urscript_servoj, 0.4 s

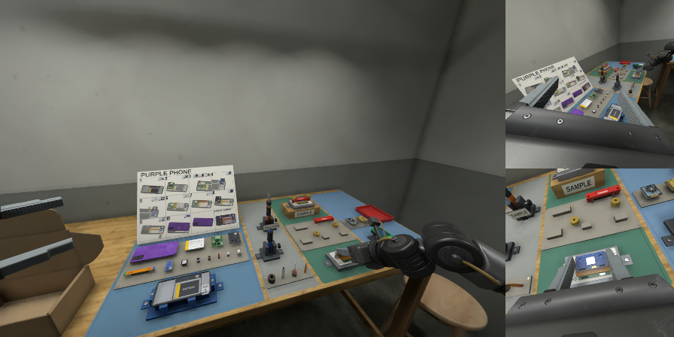R joints -26 72 41 132 -68 -32 -63, 452 -530 49, 76 -11 -63, -14 -99 0, 57. L joints 57 53 -16 120 -53 10 -108, 534 204 310, 46 -88 -7, -84 -41 -36, 110. Torso joints 588. Base. Camera 136 -36 509, 88 -36 -31, -38 -92 0
servoj([-0.4495, 1.2522, 0.7206, 2.3090, -1.1799, -0.5626, -1.1080]) # right
rq_move(124) # right
servoj([0.9941, 0.9243, -0.2759, 2.1006, -0.9248, 0.1732, -1.8819]) # left
rq_move(0) # left
set_torso([0.588])
set_base([0.000, 0.000, 0.0000])

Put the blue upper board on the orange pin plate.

servoj([-0.4468, 1.2331, 0.6996, 2.3022, -1.1597, -0.5767, -1.1388]) # right
rq_move(146) # right
